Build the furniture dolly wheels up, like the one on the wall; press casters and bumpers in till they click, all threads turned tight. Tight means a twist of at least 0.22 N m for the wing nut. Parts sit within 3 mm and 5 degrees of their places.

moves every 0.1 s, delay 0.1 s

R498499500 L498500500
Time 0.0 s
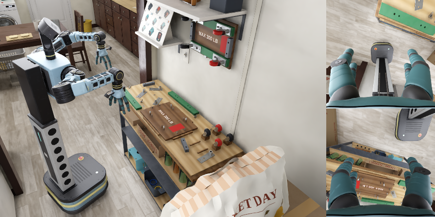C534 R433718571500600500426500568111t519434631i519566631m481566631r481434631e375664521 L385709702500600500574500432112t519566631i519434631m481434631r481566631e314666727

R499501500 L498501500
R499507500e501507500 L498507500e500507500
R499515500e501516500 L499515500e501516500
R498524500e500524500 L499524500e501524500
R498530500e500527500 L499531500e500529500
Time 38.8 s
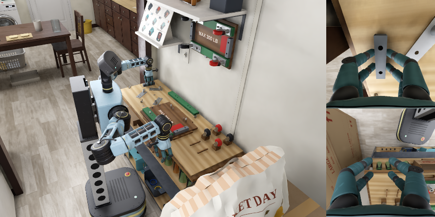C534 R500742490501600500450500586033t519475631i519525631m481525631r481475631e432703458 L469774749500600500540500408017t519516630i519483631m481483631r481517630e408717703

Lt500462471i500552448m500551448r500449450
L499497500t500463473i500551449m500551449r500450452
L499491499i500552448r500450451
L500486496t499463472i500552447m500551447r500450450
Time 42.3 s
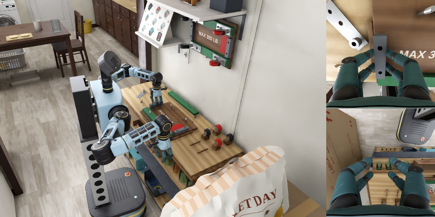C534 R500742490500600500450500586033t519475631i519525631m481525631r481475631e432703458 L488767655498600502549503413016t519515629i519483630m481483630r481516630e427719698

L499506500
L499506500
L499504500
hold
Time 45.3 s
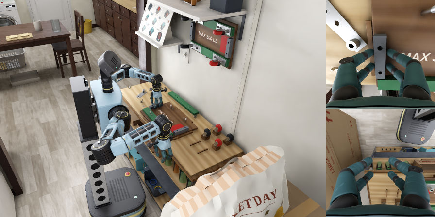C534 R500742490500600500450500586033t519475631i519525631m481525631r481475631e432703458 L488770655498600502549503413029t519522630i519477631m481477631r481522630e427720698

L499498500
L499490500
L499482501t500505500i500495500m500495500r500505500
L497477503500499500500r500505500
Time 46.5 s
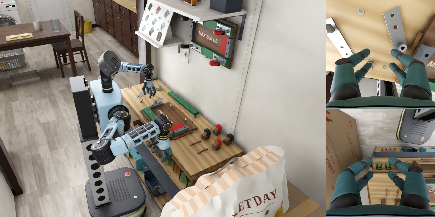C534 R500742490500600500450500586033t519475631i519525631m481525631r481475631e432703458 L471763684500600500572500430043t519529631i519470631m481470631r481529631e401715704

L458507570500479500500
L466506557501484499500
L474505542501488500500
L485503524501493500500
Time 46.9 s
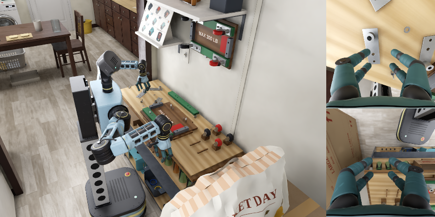C534 R500742490500600500450500586033t519475631i519525631m481525631r481475631e432703457 L459765705500600499585499447043t519529631i519470631m481470631r481529631e384712702

L493501511
hold
hold
hold
L500515500
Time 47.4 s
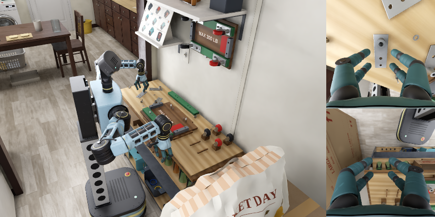C534 R500742490500600500450500586033t519475631i519525631m481525631r481475631e432703457 L456766710500600500587500451043t519529631i519470631m481470631r481529631e380711701

L500528500
L499533500
L499526500501500500500t500495500i500506500m500506500r500494500
L499515500t500489500i500512500m500512500r500488500
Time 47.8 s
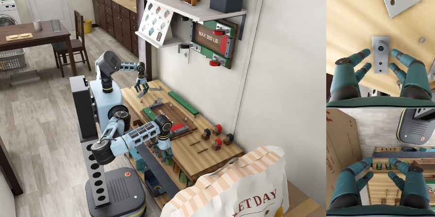C534 R500742490500600500450500586033t519475631i519525631m481525631r481475631e432703458 L456773710500600500587500451043t519529631i519470631m481470631r481529631e381712701

Lt500489500i500512500m500512500
Lt500499500i500503499m500504499r500496499
R499500500 Lt500495499i500510497m500510497r500489497
Lt500494499i500511497m500511497r500488497
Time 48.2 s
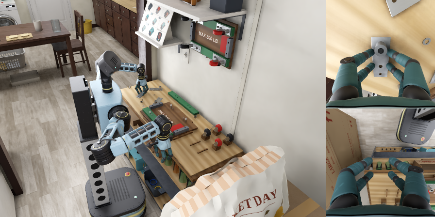C534 R500742489501600500450500586033t519475631i519525631m481525631r481475631e432703458 L456775710500600501587500451025t519521631i519479631m481479631r481521631e381712701

L499501500t500493498i500511497m500511497r500488497
L499497500t500493498i500511497m500511497r500488496
L500491499t500492498i500513496m500513496r500487496
L502485492500497500500t500491497i500514495m500514495r500485495
L504480481500493500500i500515494m500515494r500484494
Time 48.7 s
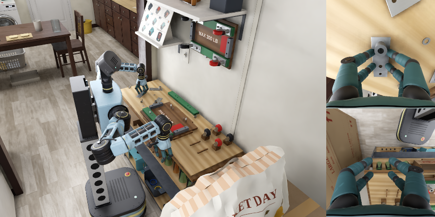C534 R500742490500600500450500586033t519475631i519525631m481525631r481475631e432703458 L457775710500600500587500451021t519519631i519481631m481481631r481519631e381712701

L509478460500485500500t500490497i500517494m500517494r500483494
L513476440500477500500t500489496i500518493m500518493r500481493
L517477426500472500500t500488495i500519492m500519492r500480492
Re499500500 L518480420500469500500t500487495i500520491m500520491r500479491e533505507
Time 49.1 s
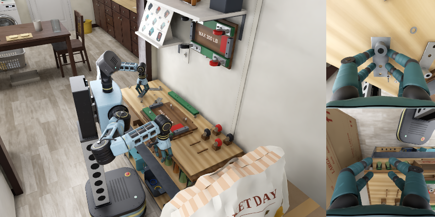C534 R500742490501600500450500586033t519475631i519525631m481525631r481475631e432703458 L460768697500600501594500467021t519519631i519481631m481481631r481519631e383712701

L518483418499468500500i500522491m500522491r500478491e543505507
L518485418499468500500t500486494i500523490m500523490r500477490
L518487417499468500500
L518488416499468500500
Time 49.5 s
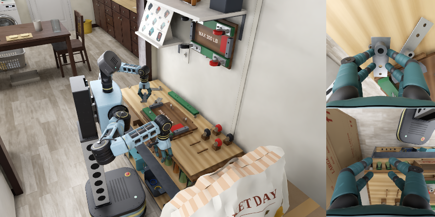C534 R500742490500600500450500586033t519475631i519525631m481525631r481475631e432703458 L466762671500600501600500502021t519519630i519481631m481481631r481519631e395714703

L519490416499468499500
L518493418499469500500e579504482
L515497430499474500500e568502479
L510500446500480500500
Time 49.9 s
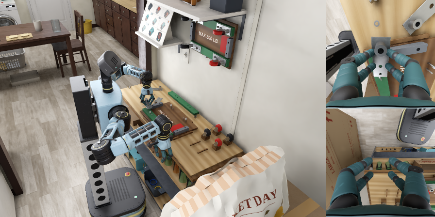C534 R500742490500600500450500586033t519475631i519525631m481525631r481475631e432703458 L472760644500600501593500536021t519519630i519481631m481481631r481519631e418716701

L506502467499487499500
L502503484499493499500
L500502494
hold
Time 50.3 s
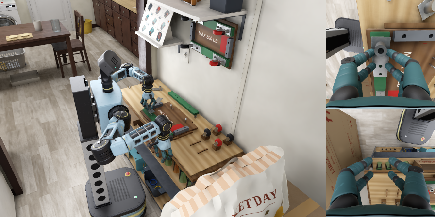C534 R500742489500600500450500586033t519475631i519525631m481525631r481475631e432703458 L474760633500600501587500549021t519519630i519481631m481481631r481519631e431717696

hold
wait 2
L499500501499500501500
L500501501
L500503500
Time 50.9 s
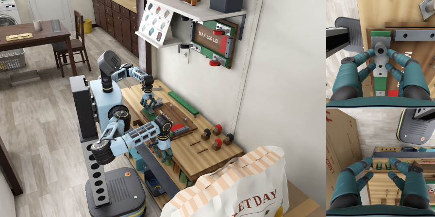C534 R500742490500600500450500586033t519475631i519525631m481525631r481475631e432703458 L474761633500600500587500549021t519519630i519481631m481481631r481519631e432717696

L499504500
L499506500
L499506500
L499507500
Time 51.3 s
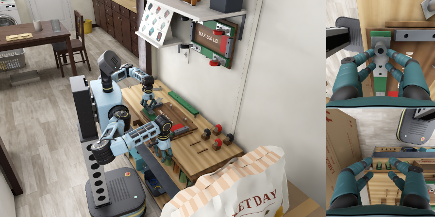C534 R500742490500600500450500586033t519475631i519525631m481525631r481475631e432703458 L474762633499600499587501549021t519519630i519481631m481481631r481519631e432718696

L499506500
L499506500
L499506500
L499507501
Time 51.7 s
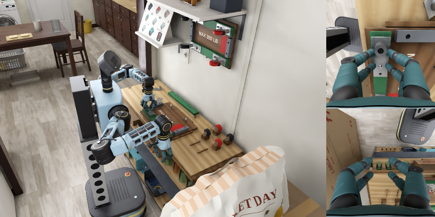C534 R500742490500600500450500586033t519475631i519525631m481525631r481475631e432703458 L474764633499600499587501549021t519519630i519481631m481481631r481519631e431719696

L499507501
hold
hold
L498501500
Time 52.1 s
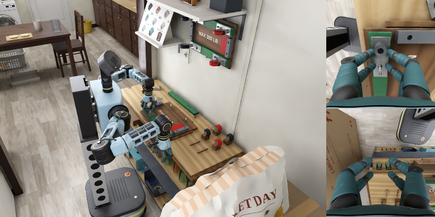C534 R500742490500600500450500586033t519475631i519525631m481525631r481475631e432703458 L474766633499600499587501549021t519519630i519481631m481481631r481519631e431720696

hold
hold
L499499500
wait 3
L499500501
Lt500490497i500517493m500518493r500482493
Lt500500499i500504498m500504498r500496498
Lt500509501i500491500m500491500r500509500
Lt500512501i500488500m500488500r500512500
Lt500511501i500487501m500487501r500513501
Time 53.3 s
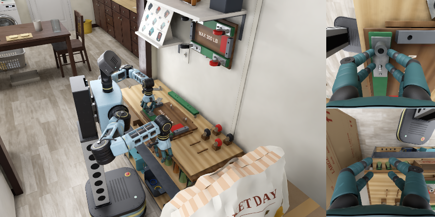C534 R500742490500600500450500586033t519475631i519525631m481525631r481475631e432703458 L474766633499600499587501549028t519523630i519479630m481479630r481521630e431720696

Li500493501m500493501
Lt500501500m500498500r500503500
L499499500
L498493500r500499500
L498485500t500497500i500504500m500504500r500497500
